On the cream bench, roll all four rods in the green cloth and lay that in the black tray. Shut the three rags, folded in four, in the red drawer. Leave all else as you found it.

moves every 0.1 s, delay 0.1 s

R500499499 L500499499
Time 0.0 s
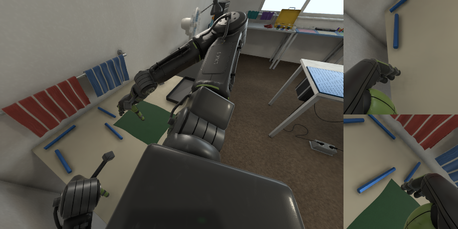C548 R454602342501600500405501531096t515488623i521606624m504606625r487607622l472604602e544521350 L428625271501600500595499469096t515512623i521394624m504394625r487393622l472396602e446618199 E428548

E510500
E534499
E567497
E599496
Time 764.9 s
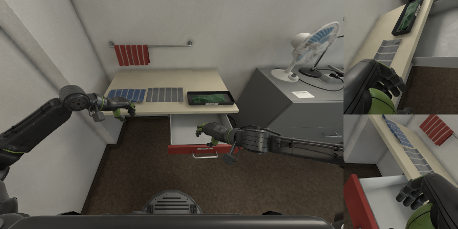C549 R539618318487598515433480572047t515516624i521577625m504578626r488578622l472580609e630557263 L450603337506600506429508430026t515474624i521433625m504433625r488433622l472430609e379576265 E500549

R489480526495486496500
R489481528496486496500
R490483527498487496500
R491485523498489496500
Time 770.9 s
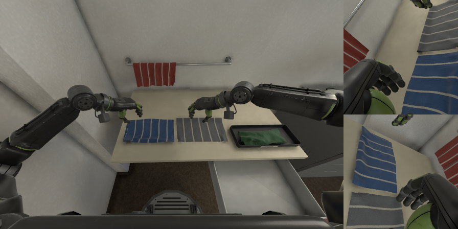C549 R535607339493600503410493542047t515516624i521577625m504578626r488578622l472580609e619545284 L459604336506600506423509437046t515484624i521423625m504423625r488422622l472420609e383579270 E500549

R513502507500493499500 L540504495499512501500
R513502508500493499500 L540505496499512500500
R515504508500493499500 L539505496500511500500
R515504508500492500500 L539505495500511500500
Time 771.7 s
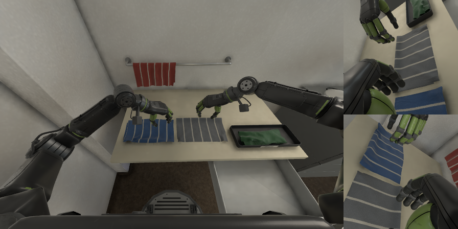C549 R547610346494600501402494522047t515516624i521577625m504578626r488578622l472580609e618551284 L493609332506600502406507468047t515484624i521423625m504422625r488422622l472419609e405588290 E500549

R516506507500495499500 L538507496500510501500
R515506507500495499500e496501505 L539508496500510501500
R515507507500494499500 L538508496500509501500
R514507507501495499500 L537508496500509500500
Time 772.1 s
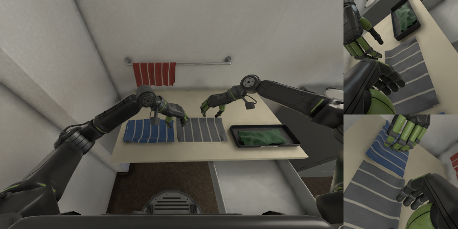C549 R554613349495600500401495513047t515516624i521577625m504578626r488578622l472580609e617553285 L510612331505600501402505482047t515484624i521423625m504422625r488422622l472419609e420589297 E500549

R513507505500496499500 L533507497500508500500
R511506504500497499500 L529507497501506501500
R508503504500497499500 L521505498501504500500
R505502502 L514503498500503500500
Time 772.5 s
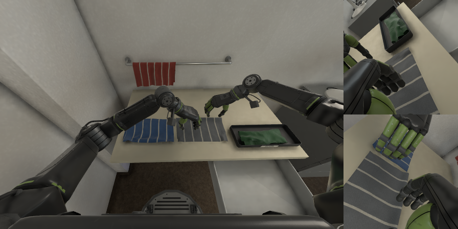C549 R560616352496600500400496506047t515516624i521577625m504578626r488578622l472580609e615554287 L525616330503600500400503494047t515484624i521423625m504422625r488422622l472419609e433589302 E500549

L506501499500502500500
hold
L499499499
R500499499
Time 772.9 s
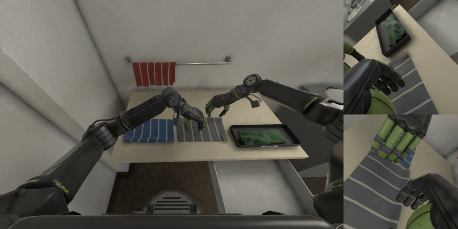C549 R562617353497600500400497504047t515516624i521577625m504578626r488578622l472580609e615555288 L529617330503600500400503498047t515484624i521423625m504422625r488422622l472419609e437589302 E500549

hold
hold
hold
L498499499
hold
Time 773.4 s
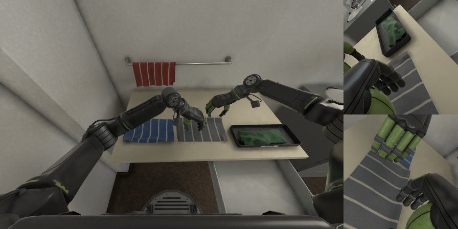C549 R562617353497600500400497505047t515516624i521577625m504578626r488578622l472580609e615555288 L529617330503600500400503498047t515484624i521423625m504422625r488422622l472419609e437589302 E500549

hold
hold
R496500500 L502501500
R493502501500499500500 L505502501501500500500
R489504502 L508505501501501500500
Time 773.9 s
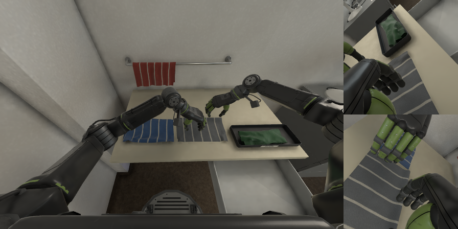C549 R561617353497600500400497504047t515516624i521577625m504578626r488578622l472580609e615555288 L530618330503600500400503497047t515484624i521423625m504422625r488422622l472419609e437589302 E500549

R486506502499498500500 L511507501501502500500
R484509503 L513510502501502500500
R483511503499498499500 L514511502502501500500
R484513502 L513512502
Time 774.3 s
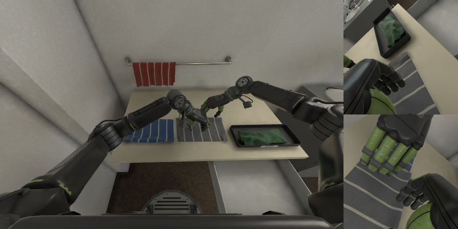C549 R555621355497600498400497502047t515516624i521577625m504578626r488578622l472580609e611557291 L535622331503600501400503500047t515484624i521423625m504422625r488422622l472419609e442590302 E500549

R484514501500499500500 L512514502501501500500
R485514501e489505508 L512515502
R486515501 L512515501
R487516500 L509516501
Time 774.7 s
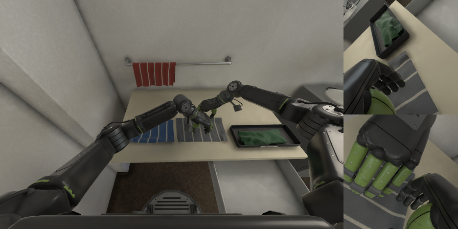C549 R549629356497600498400497501047t515516624i521577625m504578626r488578622l472580609e606561295 L541629332503600503400503501047t515484624i521423625m504422625r488422622l472419609e448592301 E500549

R489517499 L507518500
R492515500 L504516500
R496514499 L501514499
R499511499 L499511499
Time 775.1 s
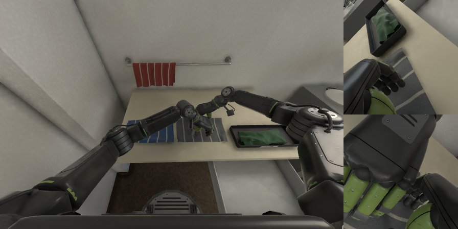C549 R545636356497600498400497501047t515516624i521577625m504578626r488578622l472580609e602565297 L544637333503600502400503501047t515484624i521423625m504422625r488422622l472419609e452594300 E500549

R499507499 L499507499
R499503499
R500503499 L499503500
hold
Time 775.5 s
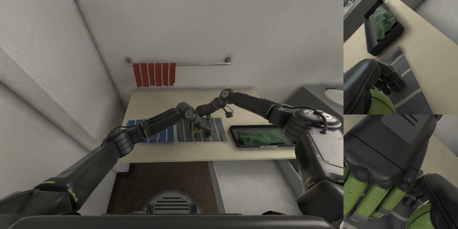C549 R545639357497600498400497500048t514515624i521577625m504578626r488578622l472580609e602567298 L544639333503600503400503501047t514485624i521423625m504422625r488422622l472419609e453595300 E500549

Rt501501500
Rt501506500i500495500m500494500r499495500l500495500 Lt500495500i500505500m500505500r500505500l500504500
hold
Rt500505500r500495500l500495500 Lm500505500r500505500l500505500
Rt500505500i500496500m500494500r500495500l500495500 Lt500495500i500505500m500505500r500505500l500505500
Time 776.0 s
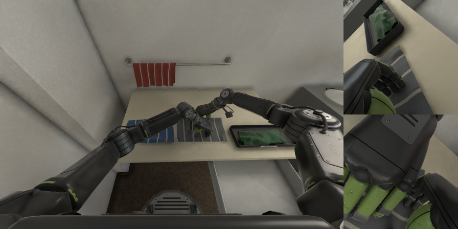C549 R545639357497600498400497500042t515516624i521574625m504574626r487574621l472576609e602567298 L544639333502600503400502501044t515484624i521426625m504426625r488425622l472422609e453595300 E500549

Ri500496500m500494500r500495500l500495500 Li500505500m500505500r500505500l500505500
Rt500505500i500496500m500494500r500495500l500495500 Lt500495500i500505500m500505500r500505500l500505500
Rt500501500i500496500m500494500r500495500l501495500 Lt500499500i500505500m500505500r500505500l500505500
Ri500496500m500494500r500495500l501495500 Li500505500m500505500r500505500l500505500
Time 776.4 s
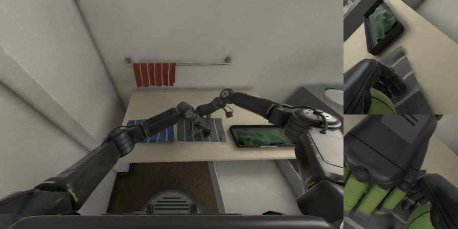C549 R545639357498600498400498501036t515517625i521569625m504567626r487569621l472570609e602567298 L544639333502600503400502501038t515484624i521431625m504432625r488431622l472428609e453595300 E500549

Ri500496500m500494500r500495500l500495500 Li500505500m500505500r500505500l500505500
Rt500501500i500496500m500494499r500495500l500495500 L498503499i500506500m500505500r500506500l500505500
Ri500496500m500494499r500495500l500495500 Lt500499500i500506500m500505500r500506500l500506500
Ri500496500m500494500r500495500l500495500 Li500506500m500505500r500506500l500506500
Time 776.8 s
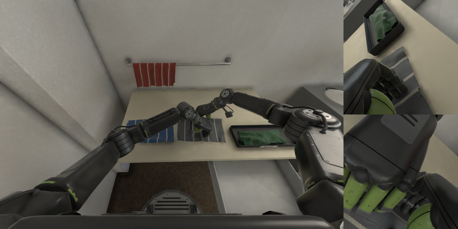C549 R545639357497600498400497501031t515517624i521565625m504561626r487563622l472564609e601566298 L544639333503600503400503501033t515484624i521435626m504438625r488437622l472434609e453595300 E500549

Ri500496500m500495500r500495500l500495500 Li500507500m500505500r500506500l501506500
Ri500495500m500495500r500495500l500495500 Li500507499m500505500r500506500l501506500
Ri500495500m500494500r500495500l500495500 Li500508499m500505500r500506500l500506500
Ri500495500r500494500l500495500 Li500508499m500505500r500506500l500506500
